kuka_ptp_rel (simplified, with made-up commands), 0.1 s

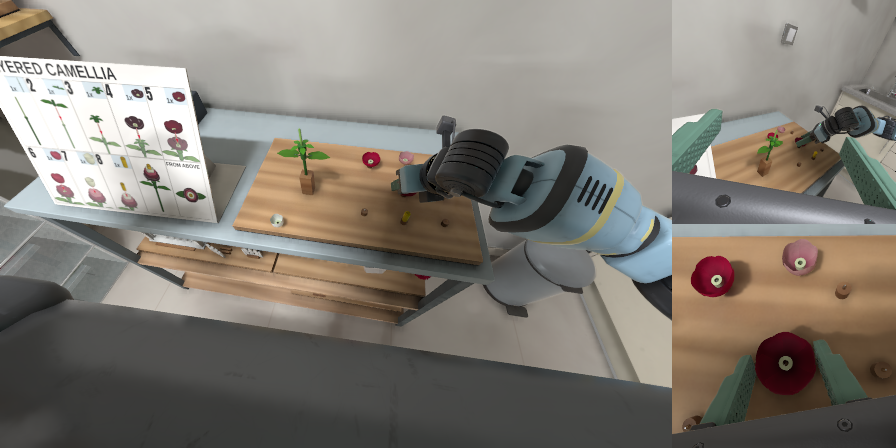R joints 99 36 -73 112 -136 80 57, 581 -111 59, 55 16 -82, 27 -96 0, 55. L joints 33 55 51 127 -60 69 -15, 396 367 367, 64 -77 -7, -76 -64 7, 110. Torso joints 321. Base. Camera 210 9 447, 53 7 -85, 13 -99 0

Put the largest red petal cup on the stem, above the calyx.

R: PTP_REL {A1 1.24, A2 -0.54, A3 0.76, A4 0.15, A5 1.63, A6 0.98, A7 -0.86}
R: GRIP(53.7)
